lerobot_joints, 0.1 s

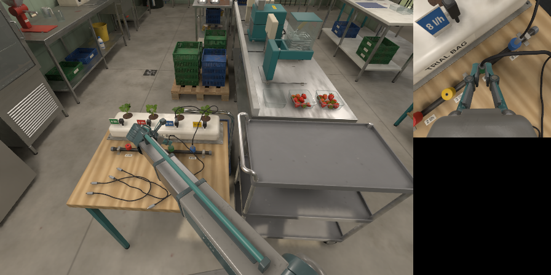R joints -30 82 142 126 -40 -75 85, 777 249 104, 44 -47 -77, -73 -68 0, 12. Torso joints 691. Base. Camera 35 158 882, 69 -11 -72, -15 -99 0
{"j1.pos": -29.5, "j2.pos": 82.0, "j3.pos": 141.9, "j4.pos": 126.2, "j5.pos": -40.0, "j6.pos": -75.2, "j7.pos": 84.7, "grip.pos": 12, "t1.pos": 690.6, "forward.pos": 0.0, "left.pos": 0.0, "turn_left.pos": 0.0}

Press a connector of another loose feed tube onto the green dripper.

{"j1.pos": -29.6, "j2.pos": 81.7, "j3.pos": 141.7, "j4.pos": 126.0, "j5.pos": -40.4, "j6.pos": -74.8, "j7.pos": 85.0, "grip.pos": 0, "t1.pos": 690.6, "forward.pos": 0.1, "left.pos": 0.2, "turn_left.pos": 0.0}
